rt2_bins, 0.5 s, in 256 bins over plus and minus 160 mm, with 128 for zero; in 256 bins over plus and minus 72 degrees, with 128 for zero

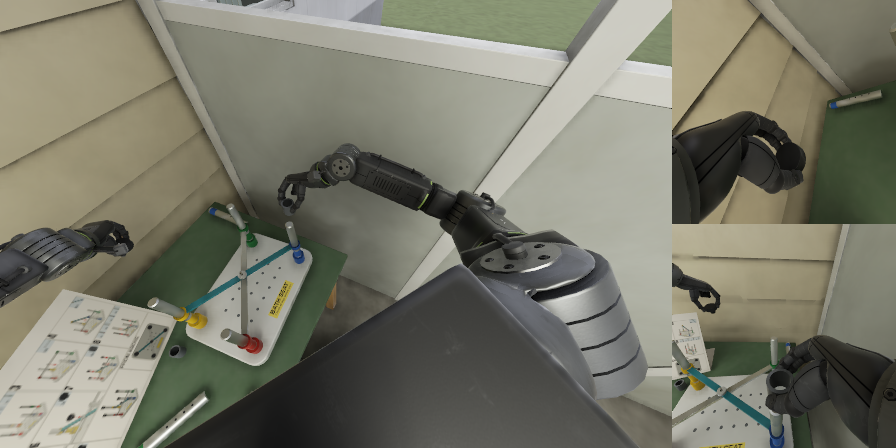R 518 -109 364, -18 59 -78, 96 29 0, 27, tips 12 16 104, 20 55 105, 5 57 105, -8 36 47, -18 35 43. L 624 302 336, 17 14 -98, -98 14 -15, 32, tips 14 -16 104, 20 -61 105, 5 -61 105, -9 -36 47, -18 -35 43. Base. Camera 117 -34 834, 49 -28 -82, -49 -87 0

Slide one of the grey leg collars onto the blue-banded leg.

0 128 128 128 128 128 128 218 128 128 128 128 128 128 128 128 128 128 128 128 128 128 128 85 57 87 122 135 131 200 128 128 128 128 128 128 128 128 128 128 128 128 128 128 128 128 128 128
